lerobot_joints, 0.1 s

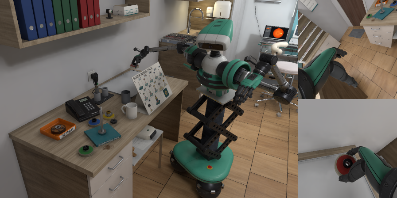R joints 101 117 -100 77 -118 48 -99, 246 -846 115, 35 -7 -93, -18 -98 0, 83, tips 15 1 125, 23 98 126, 6 99 126, -10 42 56, -22 42 51. L joints -48 75 106 113 95 -98 8, 354 479 373, 0 0 -100, -100 0 0, 96, tips 15 12 123, 21 -106 124, 4 -106 125, -13 -107 122, -28 -104 102. Torso joints 189. Base. Camera 1338 1138 914, -48 -75 -46, -85 53 3
{"right_j1.pos": 101.3, "right_j2.pos": 117.2, "right_j3.pos": -100.0, "right_j4.pos": 76.6, "right_j5.pos": -118.0, "right_j6.pos": 48.2, "right_j7.pos": -99.1, "right_grip.pos": 86, "right_thumb_x.pos": 15.0, "right_thumb_y.pos": 0.8, "right_thumb_z.pos": 124.7, "right_index_x.pos": 23.0, "right_index_y.pos": 97.9, "right_index_z.pos": 126.3, "right_middle_x.pos": 6.0, "right_middle_y.pos": 98.8, "right_middle_z.pos": 125.6, "right_ring_x.pos": -10.3, "right_ring_y.pos": 41.8, "right_ring_z.pos": 56.5, "right_little_x.pos": -21.7, "right_little_y.pos": 41.8, "right_little_z.pos": 50.7, "left_j1.pos": -48.1, "left_j2.pos": 74.8, "left_j3.pos": 105.6, "left_j4.pos": 112.5, "left_j5.pos": 95.3, "left_j6.pos": -98.2, "left_j7.pos": 7.9, "left_grip.pos": 100, "left_thumb_x.pos": 15.0, "left_thumb_y.pos": 12.0, "left_thumb_z.pos": 123.1, "left_index_x.pos": 21.1, "left_index_y.pos": -105.7, "left_index_z.pos": 124.2, "left_middle_x.pos": 4.0, "left_middle_y.pos": -106.2, "left_middle_z.pos": 125.3, "left_ring_x.pos": -12.6, "left_ring_y.pos": -106.9, "left_ring_z.pos": 121.5, "left_little_x.pos": -28.2, "left_little_y.pos": -104.4, "left_little_z.pos": 102.2, "t1.pos": 188.7, "forward.pos": 0.0, "left.pos": 0.0, "turn_left.pos": 0.0}

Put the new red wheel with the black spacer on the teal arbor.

{"right_j1.pos": 100.5, "right_j2.pos": 120.8, "right_j3.pos": -93.4, "right_j4.pos": 87.2, "right_j5.pos": -120.9, "right_j6.pos": 56.9, "right_j7.pos": -95.6, "right_grip.pos": 71, "right_thumb_x.pos": 17.4, "right_thumb_y.pos": 34.2, "right_thumb_z.pos": 122.1, "right_index_x.pos": 22.6, "right_index_y.pos": 79.6, "right_index_z.pos": 129.1, "right_middle_x.pos": 5.7, "right_middle_y.pos": 82.4, "right_middle_z.pos": 125.2, "right_ring_x.pos": -10.2, "right_ring_y.pos": 43.6, "right_ring_z.pos": 55.6, "right_little_x.pos": -21.3, "right_little_y.pos": 41.9, "right_little_z.pos": 50.5, "left_j1.pos": -48.2, "left_j2.pos": 74.6, "left_j3.pos": 105.3, "left_j4.pos": 112.6, "left_j5.pos": 95.2, "left_j6.pos": -97.9, "left_j7.pos": 7.8, "left_grip.pos": 100, "left_thumb_x.pos": 15.0, "left_thumb_y.pos": 12.0, "left_thumb_z.pos": 123.1, "left_index_x.pos": 21.1, "left_index_y.pos": -105.7, "left_index_z.pos": 124.2, "left_middle_x.pos": 4.0, "left_middle_y.pos": -106.2, "left_middle_z.pos": 125.3, "left_ring_x.pos": -12.6, "left_ring_y.pos": -106.9, "left_ring_z.pos": 121.5, "left_little_x.pos": -28.2, "left_little_y.pos": -104.4, "left_little_z.pos": 102.2, "t1.pos": 189.9, "forward.pos": 0.1, "left.pos": 0.0, "turn_left.pos": 0.0}
